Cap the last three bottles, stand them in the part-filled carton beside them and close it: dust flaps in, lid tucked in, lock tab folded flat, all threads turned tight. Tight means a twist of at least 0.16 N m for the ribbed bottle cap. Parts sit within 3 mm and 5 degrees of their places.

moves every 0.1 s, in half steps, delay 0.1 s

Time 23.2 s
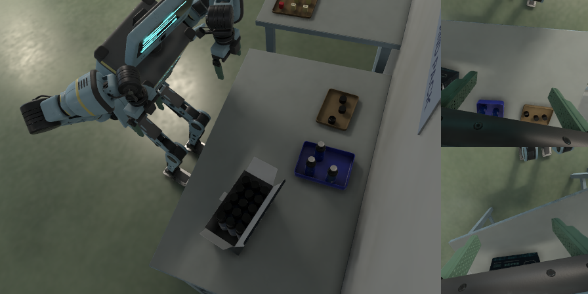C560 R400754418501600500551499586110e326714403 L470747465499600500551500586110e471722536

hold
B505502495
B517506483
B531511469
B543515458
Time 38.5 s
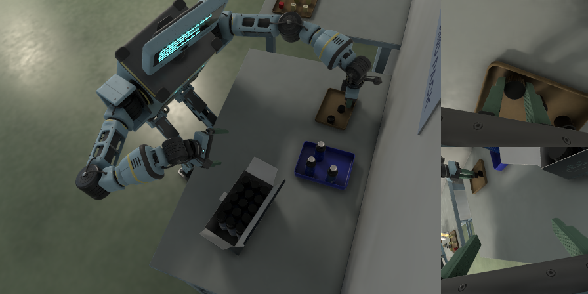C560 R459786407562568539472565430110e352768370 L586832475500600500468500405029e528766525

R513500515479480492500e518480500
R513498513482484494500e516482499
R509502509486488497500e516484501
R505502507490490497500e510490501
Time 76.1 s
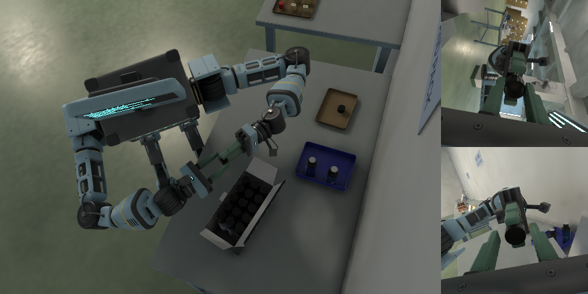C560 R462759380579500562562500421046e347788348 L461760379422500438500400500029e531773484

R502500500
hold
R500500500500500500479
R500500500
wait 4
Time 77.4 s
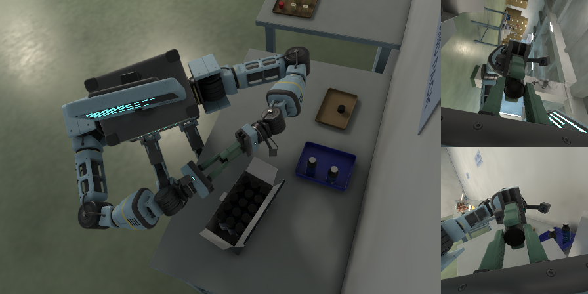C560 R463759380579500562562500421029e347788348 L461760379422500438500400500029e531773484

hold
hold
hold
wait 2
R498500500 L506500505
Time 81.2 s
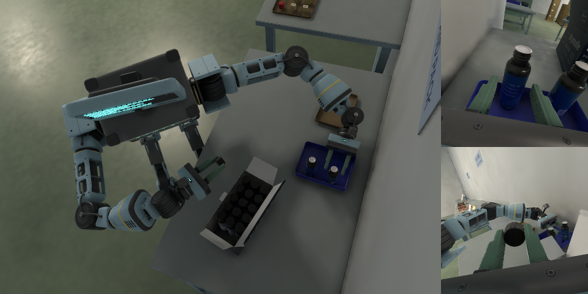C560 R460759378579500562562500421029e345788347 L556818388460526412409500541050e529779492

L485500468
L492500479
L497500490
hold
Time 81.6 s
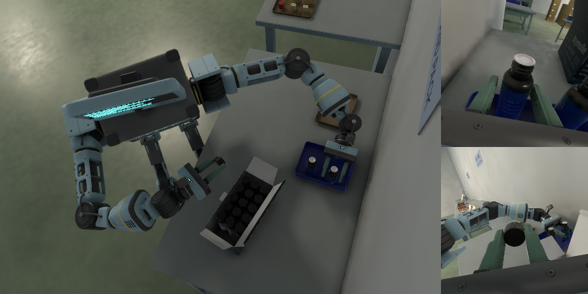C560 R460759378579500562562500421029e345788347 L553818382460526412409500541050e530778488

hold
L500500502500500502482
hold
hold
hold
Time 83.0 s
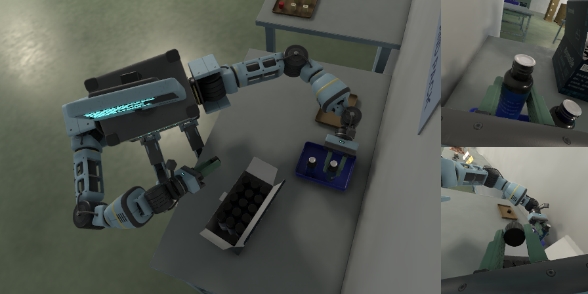C560 R456759379576521561557435451029e345784347 L551805382458526413410500543036e529778491

R478504500403468461500 L448430497502514500500
R478502502405462463500 L444430497502514500500
R478502500407458463500e508466501 L444430499500516498500
R478502500409452466500 L444430499500516498500
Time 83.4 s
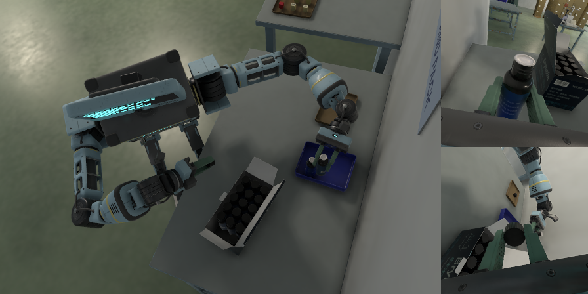C560 R451760379570542557535410524029e346779346 L539789382450527418415500552036e528778493

R476502500411446468500 L444430499500516500500
R476502500412440470500 L446430499500516500500
R478502500416436470500 L444430499500516500500
R476500500420432473500e512466505 L440438499502514500500
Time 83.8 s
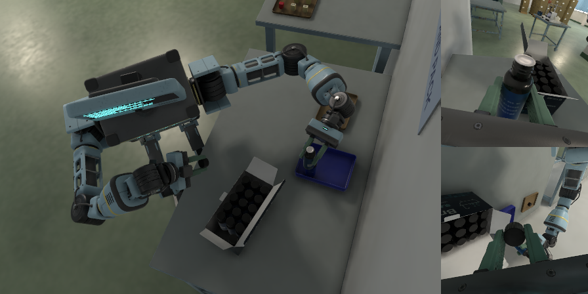C560 R446761379561562549492444582029e349772347 L527774381441528425422500562036e529776491

R476502500422428477500 L436450496500514500500
R476502500426422479500 L426468497500516500500
R476500500429418482500 L420484497500516500500
R474500500433414484500 L414494496500514500500
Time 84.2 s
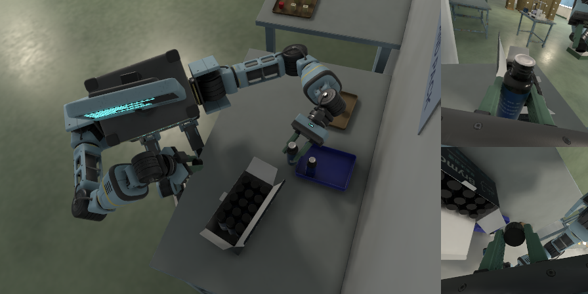C560 R440761379548578539438499578029e352766349 L512765381432529432429500571036e530773488

R474500498437412486500 L410498496500514500500
R476498498441408491500e507458511 L410500496500516500500
R474498498444406495500e493430513 L412500496500516500500
R474498500450402497500e485430515 L412500496500514500500
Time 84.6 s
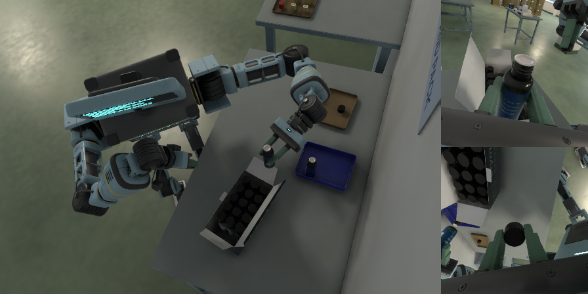C560 R435760379533591527406530514029e356759351 L492764379425529440438500578036e530772486

R474500498456400500500e488432519 L412500496500514500500
R474496498459398504500e500446520 L412498496500516500500
R472498497463398507500e502454520 L412502498500516502500
R474498498469398511500e502454522 L412502496500514502500
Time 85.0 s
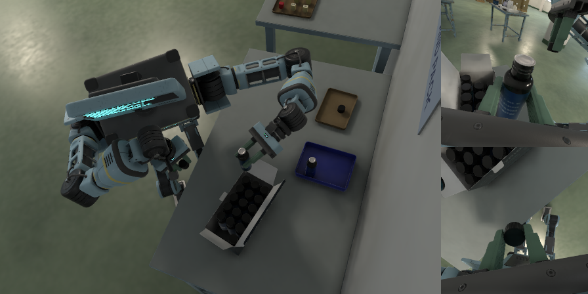C560 R430760378518597515420523445029e354745355 L475764379420529448446500584036e531769480

R472500497475404514500e502464518 L412502496500514500500
R474510500483424511500e495478510 L416512496500516500500
R476520502489448509500e488492501 L420524497498516502500
R480522500493472505500e488502495 L422534497498514502500
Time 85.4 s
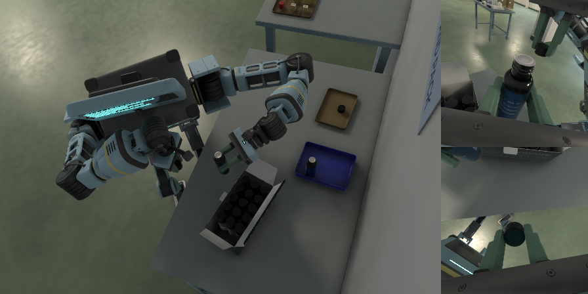C560 R423762378502600502478502403029e354737358 L454766378413529459457500590036e532766470

R488520501498490502500e489510491 L424544497500514502500
R494512501e494504495 L426546497500514500500
L428546497500514500500
L430544500500514502500
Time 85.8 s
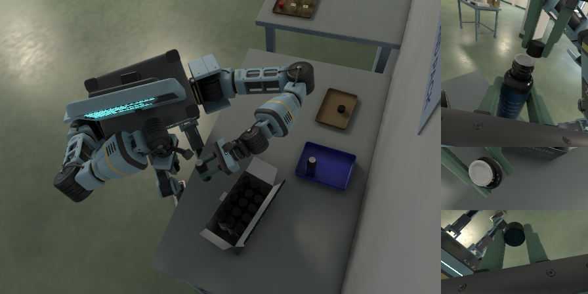C560 R421765378500600500486500401029e351738357 L437776377409528468467500594036e531765459

L436540498500514502500
L452530498498510502500
L470520499498506500500
L486508501
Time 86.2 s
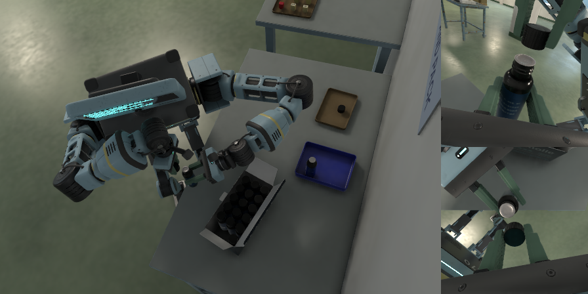C560 R421765378500600500486500401029e351738357 L424784376406526477476500597036e529768446

L496502502
hold
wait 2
R502502500
R504502500
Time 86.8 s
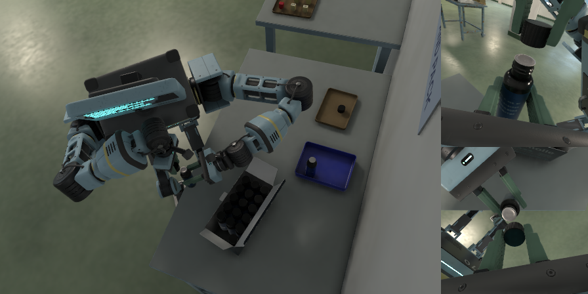C560 R421765378500600500486500401029e351738357 L423784377406527477476501597036e528768444

R506502501
R508502501
R508504501
R510506501
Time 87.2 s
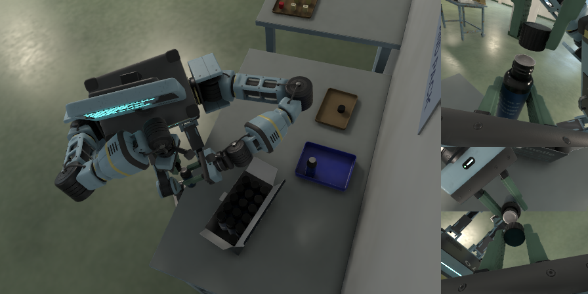C560 R422766378500600500485500401029e352738357 L423784377406527477476501597036e528768444

R510504499
R510504499
R510504499
R510504501
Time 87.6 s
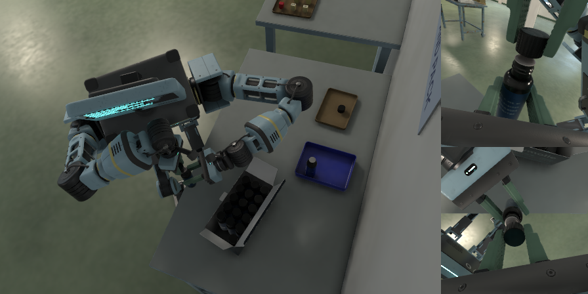C560 R424767378500600500486500401029e354739358 L423784377406527477476501597036e528768444

R508504501
R506506501
R506506501
R504508500
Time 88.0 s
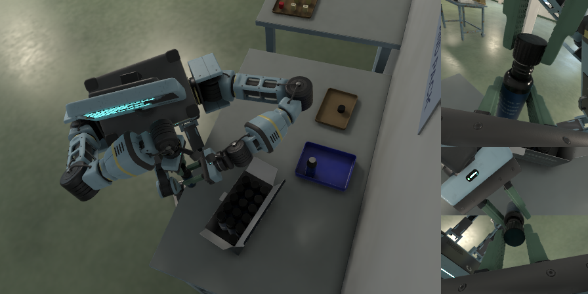C560 R426768378500600500486500401029e356739358 L423784377406527477476501597036e528768444

R502512500
R500498500 L500498500
hold
hold
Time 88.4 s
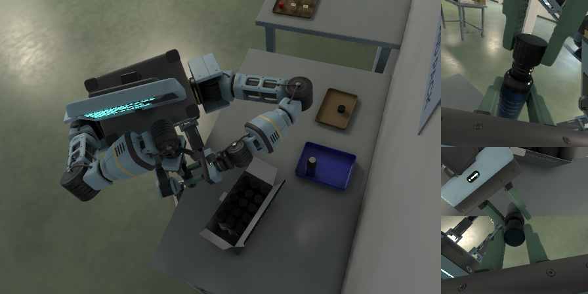C560 R427768378500600500486500401029e356739358 L423784377406527477476501597036e528768444

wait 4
R500502500
R500506500
R500506500
R500506500
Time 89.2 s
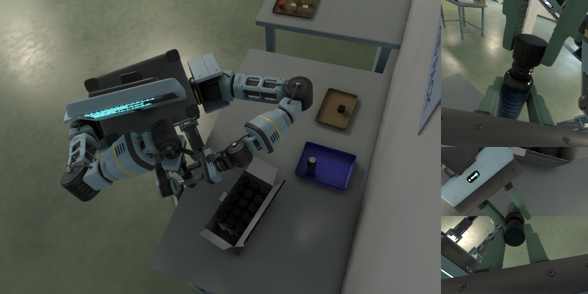C560 R427768378500600500486500401029e356740358 L423785377406527477476500597036e528768444

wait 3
R500504498
hold
R498506500
R498506502
hold
R502504504
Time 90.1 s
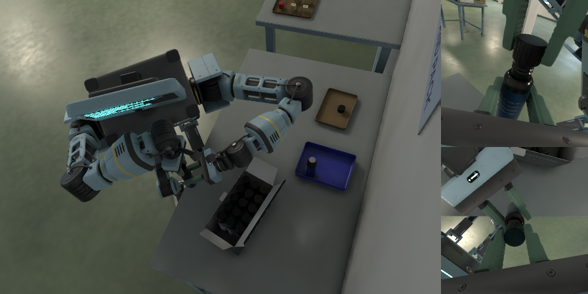C560 R426768378501600500486500401029e356740358 L423785377406527477476500597036e528768444

hold
R504506500
hold
hold
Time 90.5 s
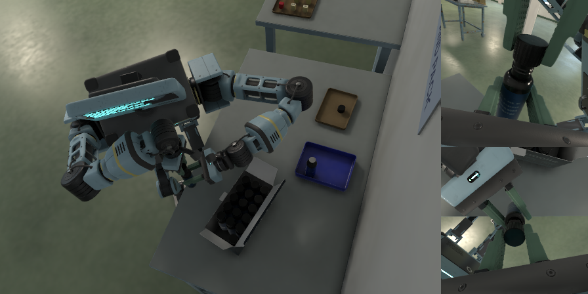C560 R427768378500600500485500401029e356740358 L423785377406527477476501597036e528768444

R502504498
R502504496
R498506496
R498502500
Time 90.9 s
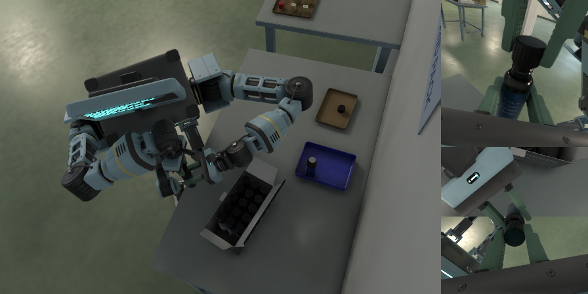C560 R427768378500600500485500401029e357740358 L423784377406526477476500597036e528768444

R502502502
hold
R500504502
R500506500
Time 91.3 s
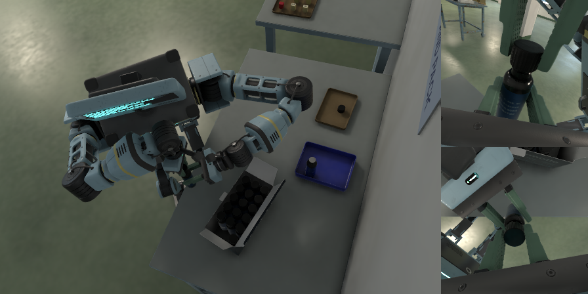C560 R427769378500600500486500401029e357740358 L423784377406527477476501597036e528768444

R500506500
R500504500
R500504500
R500506500
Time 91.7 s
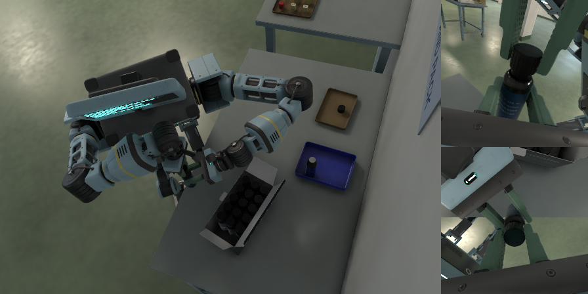C560 R427770378500600500486500401029e357741357 L423784377406527477476501597036e528768444

R500506500
R500504500
R500504500
R500506500
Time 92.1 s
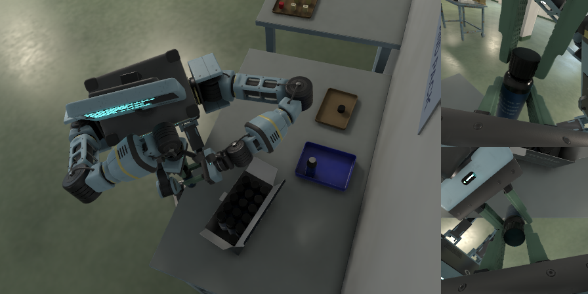C560 R427771378501600500485500401029e356742357 L423784377406526477476500597036e528768444

R500506500
R500506500
R500508500500500500500
hold
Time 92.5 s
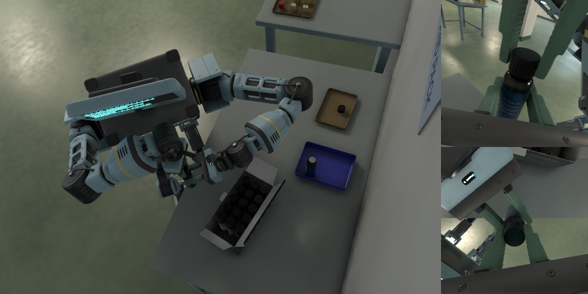C560 R427772378501600500485500401029e356742357 L423785377406527477476500597036e528768444

R500506500
hold
hold
R500500500500500500500 L500500500
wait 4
R500500500500504500500
R500502500500528500500
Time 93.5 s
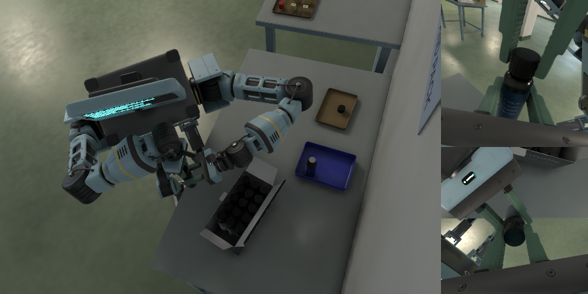C560 R427772378501600500485500401029e356742357 L423785377406527477476500597036e528768444

R500502500500556500500
R500502500500582500500e491478507
R500502500500598500500
R500502500500606502500e491470513
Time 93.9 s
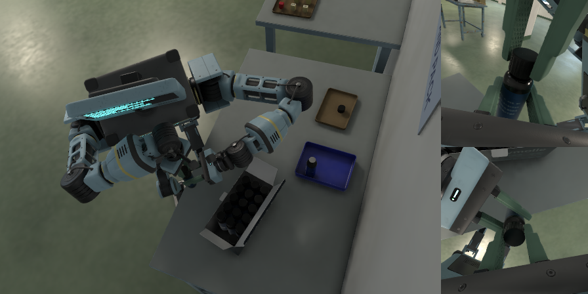C560 R427772378501600500449500414029e355740357 L423785377406527477476501597036e528768444

R500502500500608502500
R500500500498608502500e492468517
R498502500498608502500
R498502500500606502500e494468520
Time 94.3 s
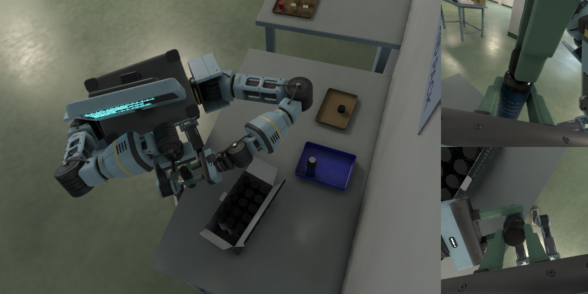C560 R427772378501600500405501468029e353733360 L423785377406526477476501597036e528769444

R498502498500606502500
R498502500500608504500e498466524
R498502500500608504500
R498502500500606504500
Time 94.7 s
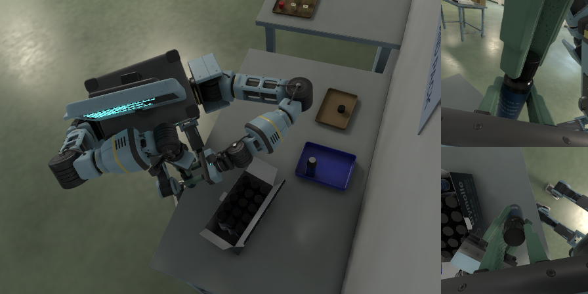C560 R427772378501600500412501547029e351727364 L423785377406526477476500597036e528769444

R498502500500604504500e505486512
R498502500500604504500e505494507
R498502500502602504500
R498502500502602504500e506500501
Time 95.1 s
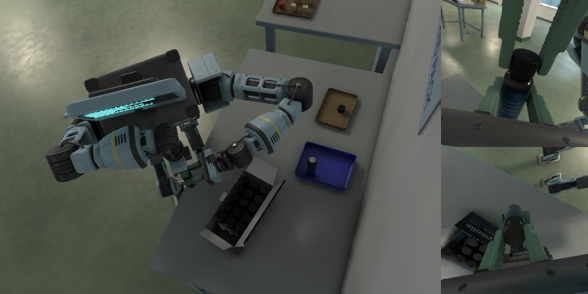C560 R427772378501600500482501598029e350723367 L423785377406525477476500597036e528769444

R498502500502602504500
R500502500502602504500e506504499
R498502500502604504500
R498502500502604502500e502502500
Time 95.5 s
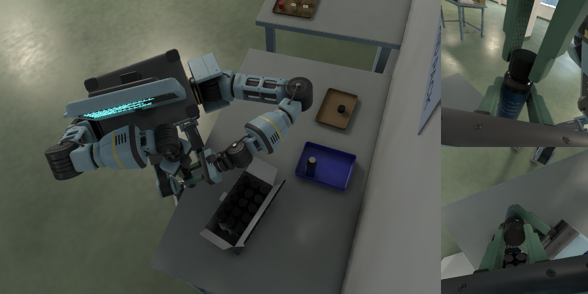C560 R427772378500600500556500583029e350722367 L423785377406526477476500597036e528769444

R498500502502602502500e502502498
R498502500502602502500e502500500
R500502500502602502500e502504498
R500502500502602502500e502504498
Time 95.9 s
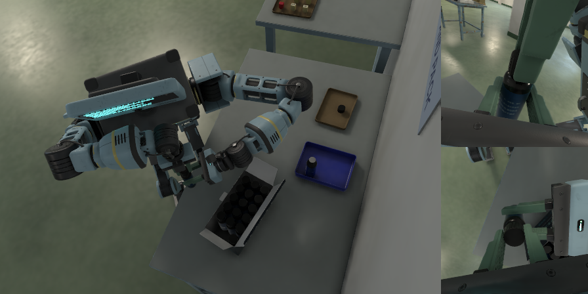C560 R427773378501600500598499520029e350722368 L423785377406526477476500597036e528769444

R500500500502604502500e500500500
R498502500502598502500e500498502
R498502502502582502500e501510492
R500502500502560502500e503520484
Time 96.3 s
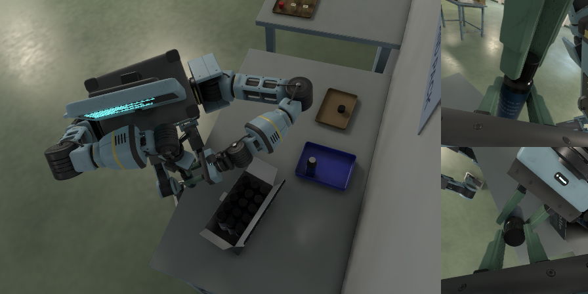C560 R427773378501600500585499447029e350722368 L423785377406526477476500597036e528769444

R500502500502530502500
hold
hold
R498500502500500500510
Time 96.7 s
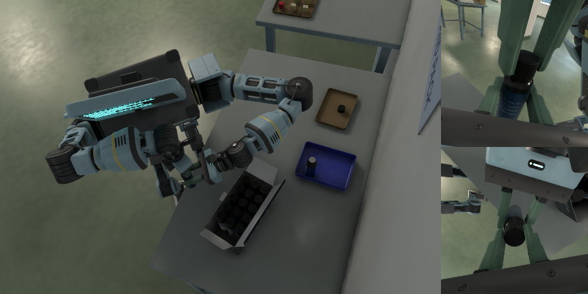C560 R427773378501600500567499425029e350724366 L423785376406526477476500597036e528769444

R500500500500500500508
R500500500502498502500
R500498500502478502500e508526483
R500496500500450500500
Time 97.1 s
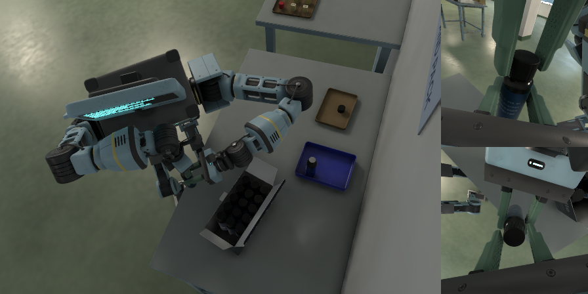C560 R427773378501600500567500426037e350724366 L423785377406527477476501597036e528768444

R500496500500428500500
R500494502500416500500
R500494502500410500500
R500494500500408500500
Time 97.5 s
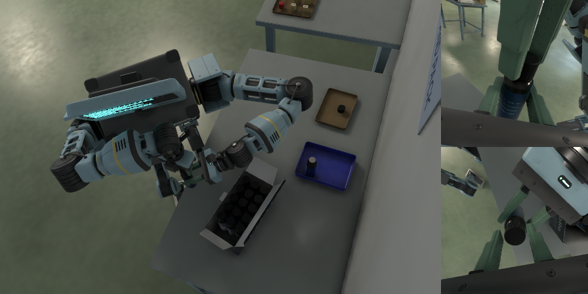C560 R427772378500600501591500459037e352731361 L423785377406527477476501597036e528768444

R500494498500408500500e507512495
R500494500500408500500
R500496502500408500500
R500500500500406500500e511524491
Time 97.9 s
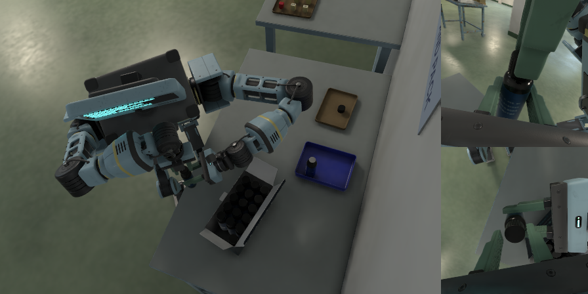C560 R427771378500600501596500527037e354735360 L423785377406527477476501597036e528768444

R500500498500408500500
R500500500500408500500e508512497
R500500500500408500500e506506499
R500500500500408500500e498490504
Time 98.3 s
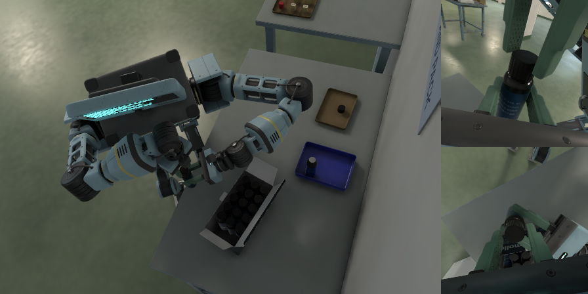C560 R427770378499600501548500588037e356740358 L423785377406527477476501597036e528768444

R500500500500416500500
R500498500500430500490
R500500500500456500500
R500500500500482500500
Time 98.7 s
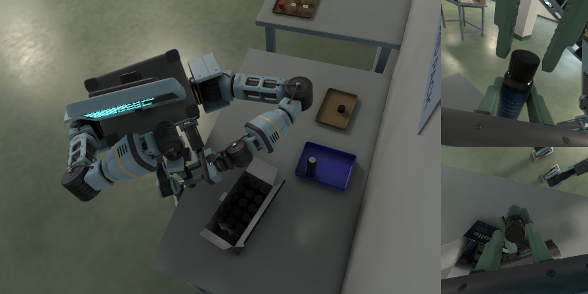C560 R427770378499600500488500599030e357740358 L423785377406527477476501597036e528768444

hold
R500500500500504500500
R500502500500534500500e493484505
R500502500500572500500
